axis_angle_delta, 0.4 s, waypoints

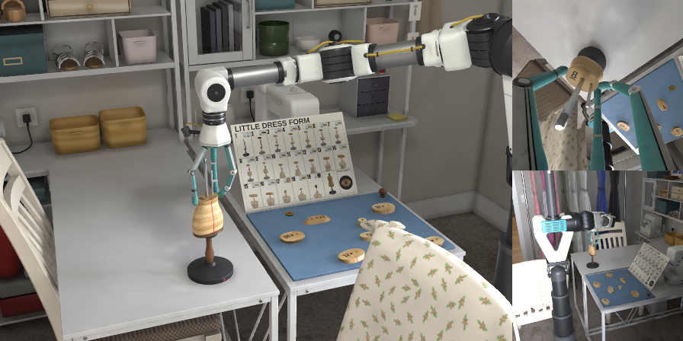R 658 -441 994, 0 0 -100, -92 -38 0, 41, tips 0 -71 200, 5 2 199, -4 2 200. Base. Camera 1037 1018 1698, -29 -87 -39, -95 32 -1

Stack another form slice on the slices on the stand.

position: 0.0 0.0 0.0; gripper: 4.9; thumb: 0.0 -0.5 0.0; index: 0.3 0.2 0.0; middle: -0.3 0.2 0.0
base: 0.0 0.0 0.0
